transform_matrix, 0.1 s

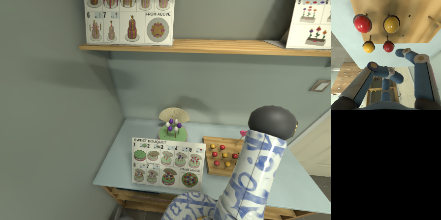R 467 -358 956, 10 -34 -93, 88 -41 24, 48, tips 0 28 102, 29 17 146, -29 17 146. Base. Camera 24 162 1628, 76 10 -64, 12 -99 0
matrix: 0.466 0.879 0.097 0.467 0.844 -0.410 -0.345 -0.358 -0.263 0.243 -0.934 0.956; gripper: 0.048; thumb: 0.000 0.028 0.102; index: 0.029 0.017 0.146; middle: -0.029 0.017 0.146
base: 0.000 0.000 0.000

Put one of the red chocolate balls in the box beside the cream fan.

matrix: 0.466 0.879 0.097 0.467 0.844 -0.409 -0.346 -0.358 -0.264 0.243 -0.933 0.948
